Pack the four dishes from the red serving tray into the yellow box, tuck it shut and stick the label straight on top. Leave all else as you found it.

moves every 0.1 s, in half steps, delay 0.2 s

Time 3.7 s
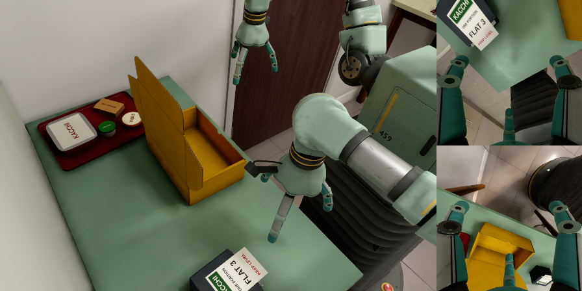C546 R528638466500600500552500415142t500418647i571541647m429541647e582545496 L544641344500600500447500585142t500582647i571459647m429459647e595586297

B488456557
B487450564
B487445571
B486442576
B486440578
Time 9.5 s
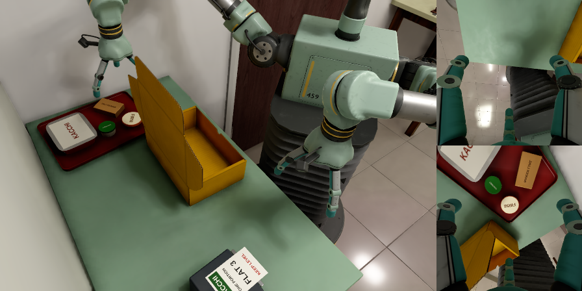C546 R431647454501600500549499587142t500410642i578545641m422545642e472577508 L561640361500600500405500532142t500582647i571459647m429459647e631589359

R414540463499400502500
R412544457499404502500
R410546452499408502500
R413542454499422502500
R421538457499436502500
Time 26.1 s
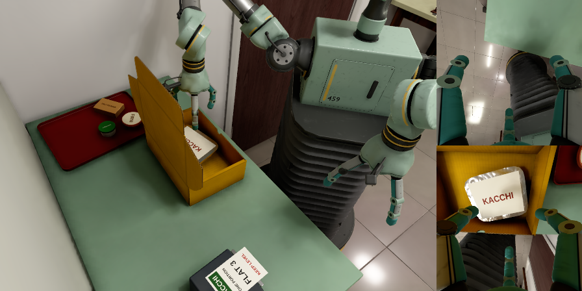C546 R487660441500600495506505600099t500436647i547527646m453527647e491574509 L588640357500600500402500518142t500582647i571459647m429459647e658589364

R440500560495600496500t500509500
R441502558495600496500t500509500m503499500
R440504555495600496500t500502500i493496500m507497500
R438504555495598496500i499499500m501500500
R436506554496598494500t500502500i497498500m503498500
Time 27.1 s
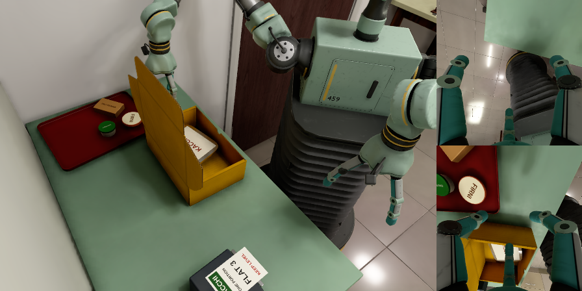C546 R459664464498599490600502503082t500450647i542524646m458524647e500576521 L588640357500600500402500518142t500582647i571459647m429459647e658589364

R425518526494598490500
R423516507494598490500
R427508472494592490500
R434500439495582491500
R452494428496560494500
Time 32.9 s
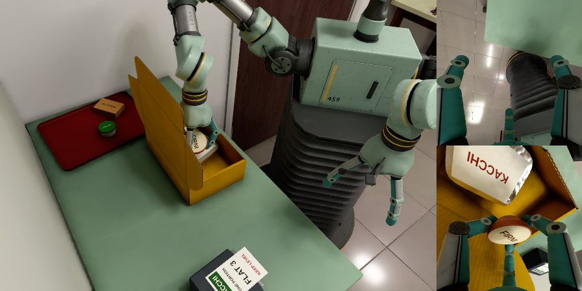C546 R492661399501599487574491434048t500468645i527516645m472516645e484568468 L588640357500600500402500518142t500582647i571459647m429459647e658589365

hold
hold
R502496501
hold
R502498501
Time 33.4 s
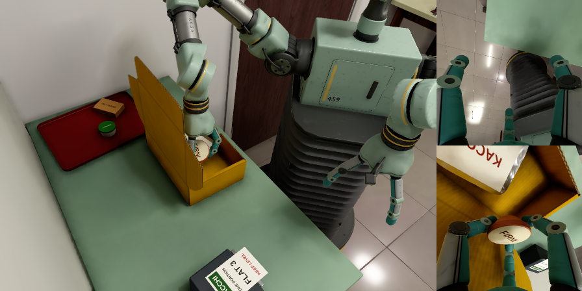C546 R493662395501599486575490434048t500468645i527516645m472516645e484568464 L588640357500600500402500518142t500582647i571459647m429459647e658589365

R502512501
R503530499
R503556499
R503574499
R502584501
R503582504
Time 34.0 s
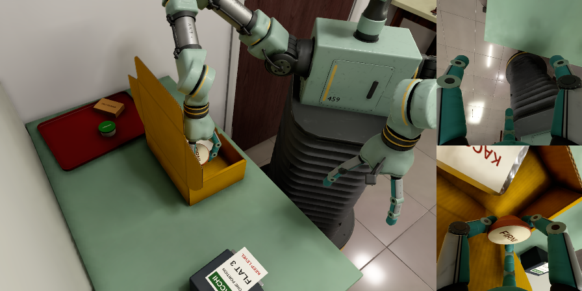C546 R493668395501599486575490434048t500468645i527516645m472516645e482571460 L588640357500600500402500518142t500582647i571459647m429459647e658589365

R503566504
R503550504
R504536502
R504528502
hold
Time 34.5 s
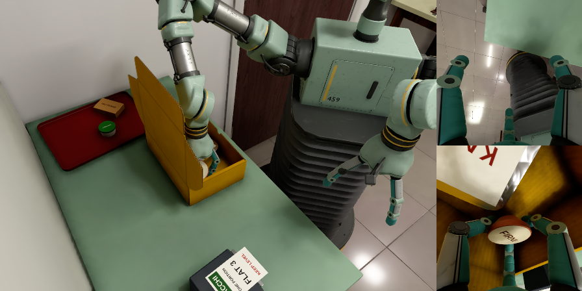C546 R493684395501599486574490434048t500468645i527516645m472516645e479577452 L588640357500600500402500518142t500582647i571459647m429459647e658589365

R501506503
hold
hold
hold
hold
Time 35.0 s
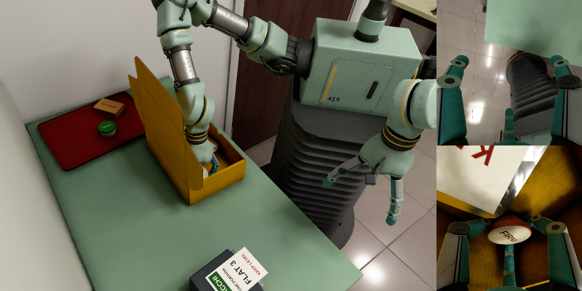C546 R493687395501599486575490434048t500468645i527516645m472516645e478578451 L588640357500600500402500518142t500582647i571459647m429459647e658589365

Rt500504499i494497498m506497498
Rt500499500i499500500m501500500
Rt500498500i501501500m499501500
Rt500497500i502501500m498501500
Rt500497500i503502500m497502500
Rt500492500i508504500m493504500
Rt500491501i509505501m492505501
Rt500492501
hold
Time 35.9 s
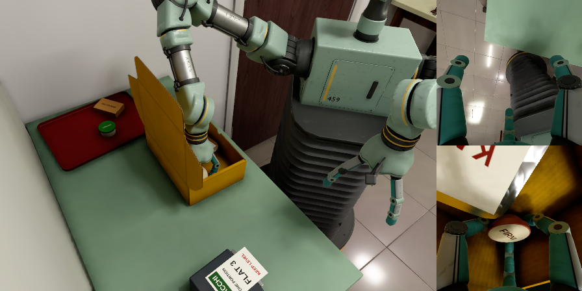C546 R493687395501599486575490434062t500461646i534520646m466520646e478578451 L588640357500600500402500518142t500582647i571459647m429459647e658589364

Rt500497500i502501500m498501500
Rt500497500
hold
R504486502t500498501
R504468502t500498501
R502438501t500499500
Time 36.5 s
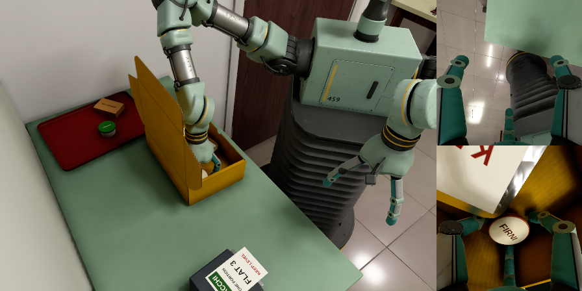C546 R493687395501599486575490434075t500454646i539523647m461523647e478578451 L588640357500600500402500518142t500582647i571459647m429459647e658589365

R502406501t500501500
R503380504
R503368508t500501500
R498380537502496501500
R489410583502492501500
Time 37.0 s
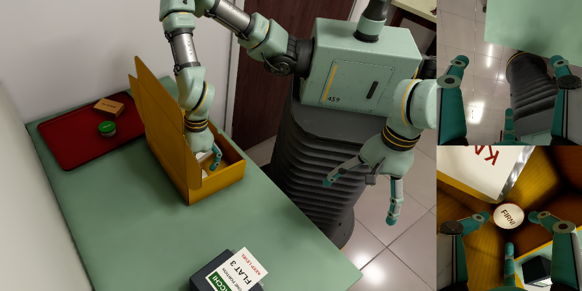C546 R493670395501599486574490434076t500454647i539523647m461523647e483570462 L588640357500600500402500518142t500582647i571459647m429459647e658589365

R470446626504488502500
R451478647504484502500
R434502650505482503500
R422514647507478503500
R413520643509476504500
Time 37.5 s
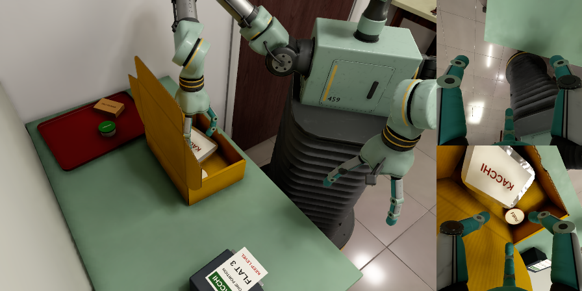C546 R487656415501599487579491440075t500454647i539523647m461523647e487569490 L588640357500600500402500518142t500582647i571459647m429459647e658589364

R406524639509474504500
R403528637507474503500
R401534636507474503500
R396542632509472504500
R394550624509472504500
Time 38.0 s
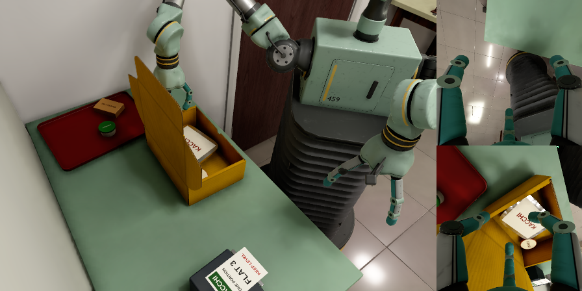C546 R468661444502600491589494454075t500454647i539523647m461523647e493573510 L588640357500600500402500518142t500582647i571459647m429459647e658589364

R382552603509470504500
R365550573509470504500 L502498501
R358534523509472504500
R361512466509474504500
R378492421507478503500
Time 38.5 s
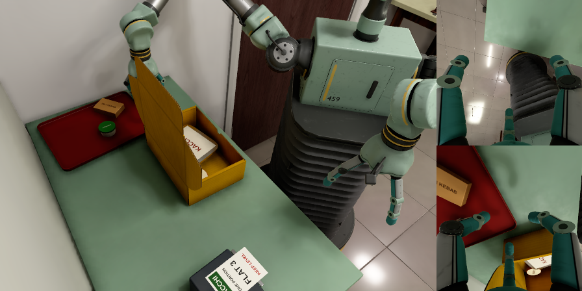C546 R443671465502600496597497474075t500454647i539523647m461523647e486583510 L588640357500600500402500518142t500582647i571459647m429459647e658589364

R402478395505482504500
R429474399503488504500
R453476422
R472484451e474528452
R487490476499498502500e485520475
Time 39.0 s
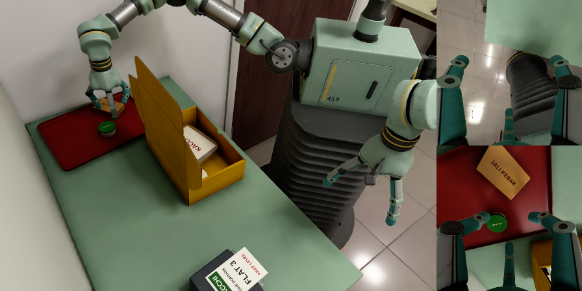C546 R420669448501600500599499488075t500454647i539523647m461523647e473591490 L588641357500600500402500518142t500582647i571459647m429459647e658589364

hold
hold
hold
hold
R504512502t500502500i498499500m502499500
R504530502t500508499i491495499m509495499
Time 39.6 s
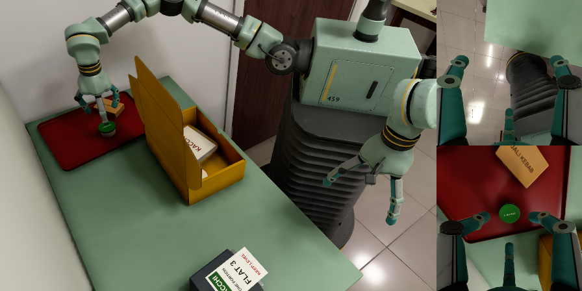C546 R417668443500600500599500489075t500454647i539523647m461523647e471593487 L588640357500600500402500518142t500582647i571459647m429459647e658589364

R504552502500502500500t500502500i498499500m502498500
R502564501t500509498i489494498m510494498
R502568501t500499500i502501500m498501500
R502560501
R504550502
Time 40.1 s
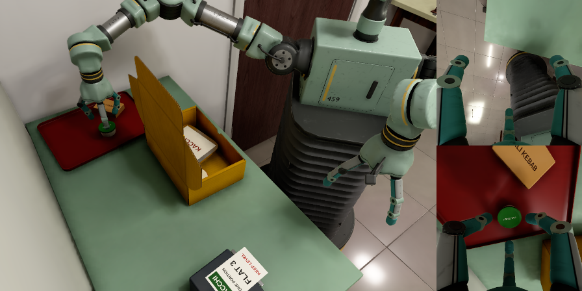C546 R417677443500600500599500488059t500461646i532519646m468519646e469599487 L588640357500600500402500518142t500582647i571459647m429459647e658589364

R504536502
R504522502
hold
hold
hold
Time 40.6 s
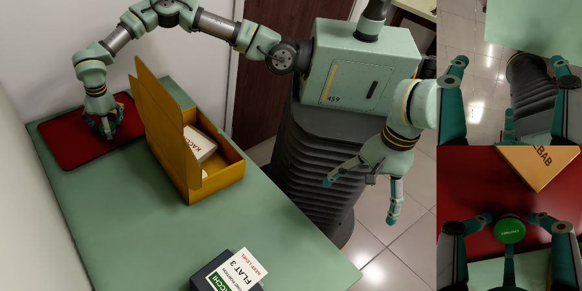C546 R417687443500600500599500488067t500458646i536521646m464521646e468603487 L588640357500600500402500518142t500582647i571459647m429459647e658589364

Rt500504500i497498500m503498500
Rt500512500i490494500m510494500
hold
Rt500512500i490494500m510494500
Rt500501500i498499500m502499500
Rt500504498i494497498m505497498
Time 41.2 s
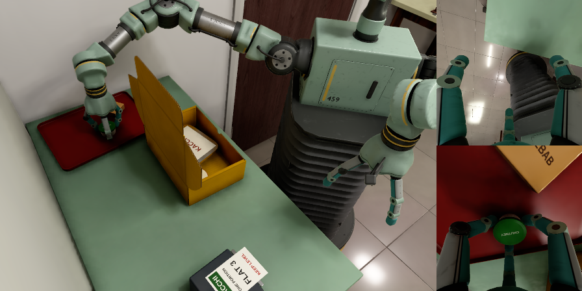C546 R417687443500600500599500488046t500470647i527516646m473515646e468603486 L588640357500600500402500518142t500582647i571459647m429459647e658589364

Rt500508497i489493496m510494496
Rt500510496i487492495m512493495
R503494504t500509497
R503478504i489493496
R503458504
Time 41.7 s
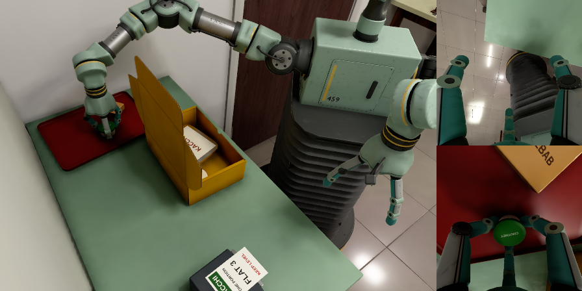C546 R417687443500600500599500488042t500471646i525515646m475514645e468603487 L588640357500600500402500518142t500582647i571459647m429459647e658589364

R507434508
R515420520
R533430551
R555450584500498500500
R576476605e556446591
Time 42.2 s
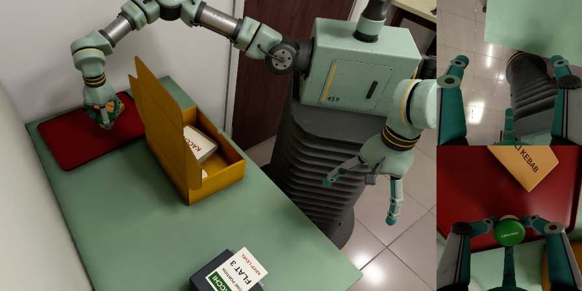C546 R419675446500600500599500488041t500471646i525514646m475514645e472594490 L588640357500600500402500518142t500582647i571459647m429459647e658589365

R590492608
R608492581
R623482544501498498500
R630466498
R626456465501498498500
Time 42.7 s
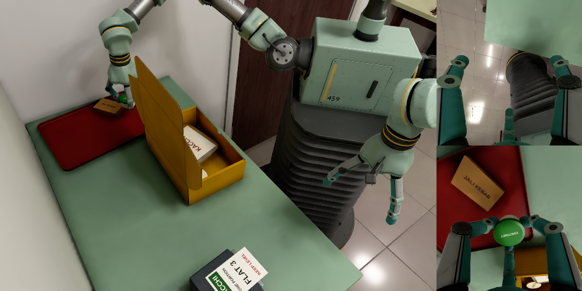C546 R438672465499600500599501489041t500471646i525514646m475514645e485582509 L588640357500600500402500518142t500582647i571459647m429459647e658589364

R618450439
R612452425
R603460410501498498500
R596468402e485484453
R583484396498498499500e469496441
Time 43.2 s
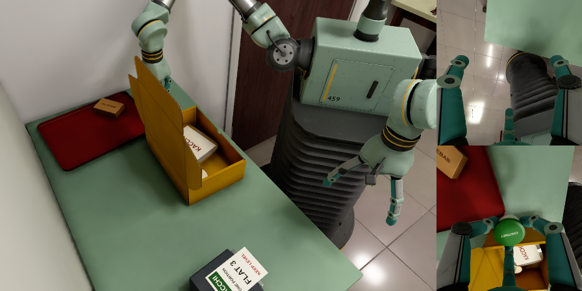C546 R463663453499600500600501490041t500471646i525514646m475514645e493571508 L588640357500600500402500518142t500582647i571459647m429459647e657589364

R572496397e461506434
R554504415
R538506439
R523502467
hold
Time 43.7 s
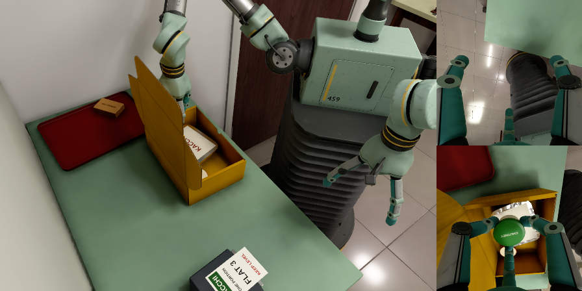C546 R477662433499600501600501491041t500471646i525514646m475514645e487571496 L588641357500600500402500518142t500582647i571459647m429459647e657589364

hold
R502498501
hold
hold
Ri489493495m509495497
R502498501
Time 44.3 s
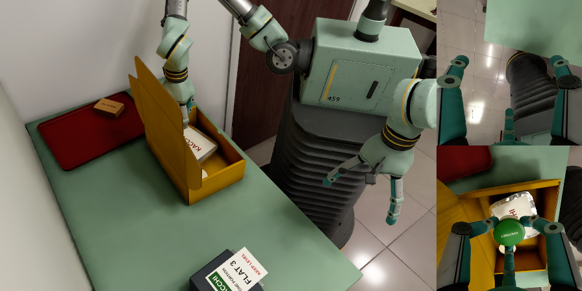C546 R478662431500600500600500491041t500471646i525514646m475514645e486571494 L588640357500600500402500518142t500582647i571459647m429459647e658589364

R501512503
R501528503
R501550503
R502562501
R504560502
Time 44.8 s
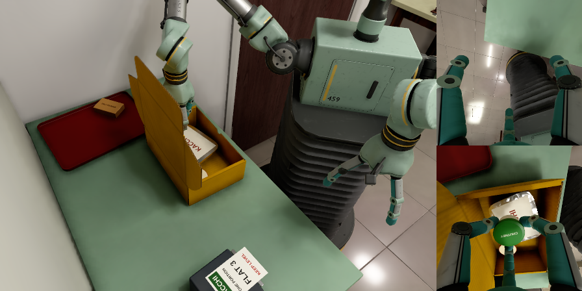C546 R478665431500600500600500491041t500471646i525514645m475514645e484573493 L588640357500600500402500518142t500582647i571459647m429459647e658589364

R504548502
R502534501
R503526504
R504516502
hold
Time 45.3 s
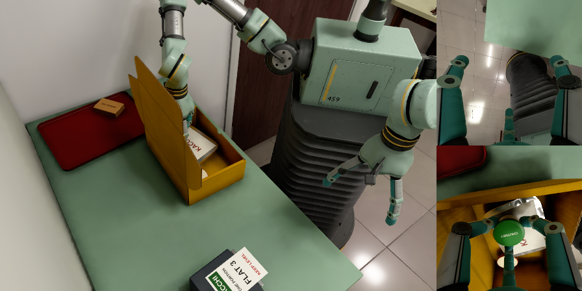C546 R478677431500600500600500491041t500471646i525514645m475514645e479579490 L588640357500600500402500518142t500582647i571459647m429459647e658589364

hold
hold
Rt500506498i492495497m507496498
Rt500502499i497498499m503499499
Rt500499500i501500500m499500500
Rt500498500i502501500m498501500
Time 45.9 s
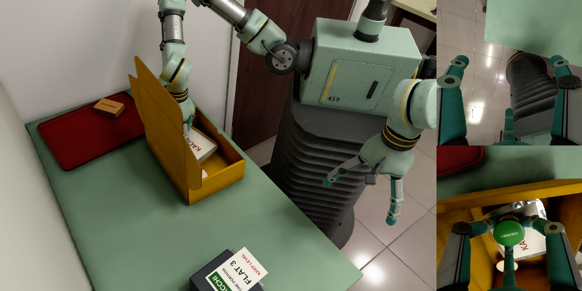C546 R478679431500600500600500491042t500471646i525514645m475514645e479579490 L588640357500600500402500518142t500582647i571459647m429459647e658589364

Rt500497500i503502500m497502500
Rt500496500i503502500m497502500
Rt500494500i505503500m495503500
Rt500495501i505503501m496503501
hold
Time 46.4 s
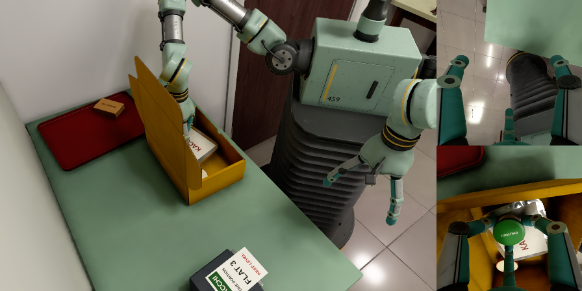C546 R478679431500600500600500491052t500466646i529517646m470516646e479579490 L588640357500600500402500518142t500582647i571459647m429459647e658589364

Rm498502501
R501494503t500499500
R501478503
R501458503
R502428501
R502408501
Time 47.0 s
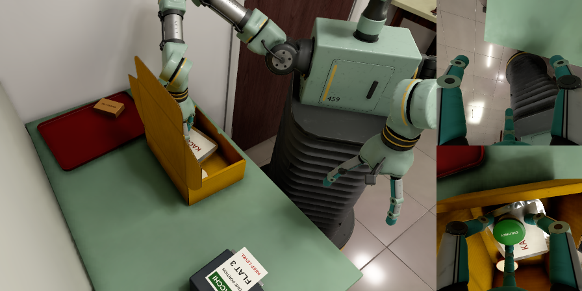C546 R478677431500600500600500491060t500462647i533519647m467519647e480578490 L588640357500600500402500518142t500582647i571459647m429459647e658589364

R504410502
R504428502
R504458502
hold
hold
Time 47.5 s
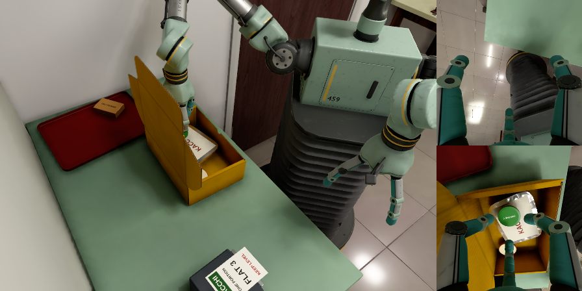C546 R478661431500600500600500491060t500462647i533519647m467519647e487570495 L588640357500600500402500518142t500582647i571459647m429459647e658589364

hold
hold
R499496521500494500500t500496500i504503500m496502500
R494498544500484500500t500488500i511507500m489506500
R487498574500460500500
